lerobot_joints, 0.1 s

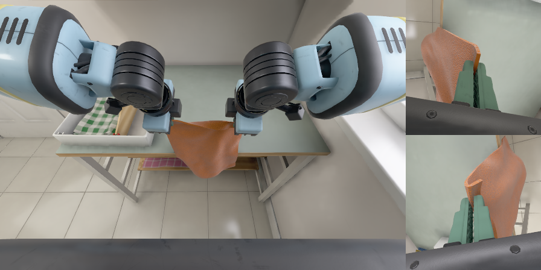R joints 132 31 -97 121 74 -84 4, 489 -96 963, 42 -1 -91, -91 5 -42, 4. L joints 138 30 -104 120 77 -78 -2, 495 94 961, 43 0 -90, 90 -6 43, 3. Torso joints 382. Base. Head 0 52. Camera 198 0 1277, 61 0 -79, 0 -100 0
{"right_j1.pos": 131.8, "right_j2.pos": 31.4, "right_j3.pos": -96.8, "right_j4.pos": 120.7, "right_j5.pos": 74.4, "right_j6.pos": -84.5, "right_j7.pos": 3.5, "right_grip.pos": 4, "left_j1.pos": 137.7, "left_j2.pos": 30.1, "left_j3.pos": -103.9, "left_j4.pos": 119.5, "left_j5.pos": 76.5, "left_j6.pos": -78.1, "left_j7.pos": -2.1, "left_grip.pos": 3, "t1.pos": 382.0, "forward.pos": 0.0, "left.pos": 0.0, "turn_left.pos": 0.0, "pan.pos": 0.0, "tilt.pos": 52.1}

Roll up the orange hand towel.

{"right_j1.pos": 127.4, "right_j2.pos": 30.5, "right_j3.pos": -98.9, "right_j4.pos": 114.0, "right_j5.pos": 72.9, "right_j6.pos": -80.7, "right_j7.pos": 0.4, "right_grip.pos": 0, "left_j1.pos": 132.9, "left_j2.pos": 28.5, "left_j3.pos": -105.9, "left_j4.pos": 111.4, "left_j5.pos": 75.6, "left_j6.pos": -74.4, "left_j7.pos": -9.4, "left_grip.pos": 0, "t1.pos": 382.1, "forward.pos": -0.1, "left.pos": 0.0, "turn_left.pos": 0.0, "pan.pos": 0.0, "tilt.pos": 52.1}
